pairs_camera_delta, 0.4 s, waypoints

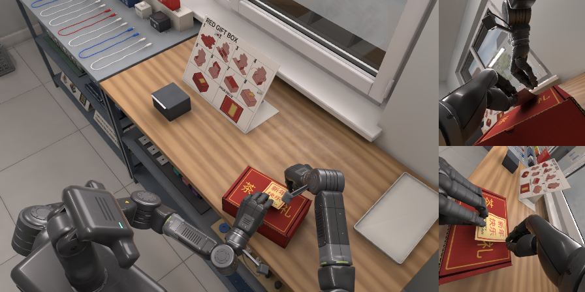R 229 140 1154, 9 59 80, -42 -71 57, 0, tips 15 41 124, 21 51 126, 4 49 125, -13 51 122, -28 53 109. L 147 170 1125, 48 -31 82, -25 85 46, 0, tips 15 -40 124, 22 -51 125, 4 -51 126, -12 -51 121, -27 -49 109. Base. Camera 1115, -1 -63 -78

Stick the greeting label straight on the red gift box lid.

R: position x=-21 y=+11 z=+28 rotation rx=+0.1 ry=-0.1 rz=+0.1 thumb thumb_x=+1 thumb_y=+3 thumb_z=-1 index index_x=-1 index_y=-4 index_z=-2 middle middle_x=+0 middle_y=-1 middle_z=-1 ring ring_x=+0 ring_y=+1 ring_z=+0 little little_x=+0 little_y=+0 little_z=+0 | L: position x=-5 y=+20 z=+14 rotation rx=-0.1 ry=-0.1 rz=+0.1 thumb thumb_x=+1 thumb_y=-13 thumb_z=-5 index index_x=-1 index_y=+8 index_z=-3 middle middle_x=+0 middle_y=+4 middle_z=-2 ring ring_x=+0 ring_y=+0 ring_z=+0 little little_x=+0 little_y=-1 little_z=+0
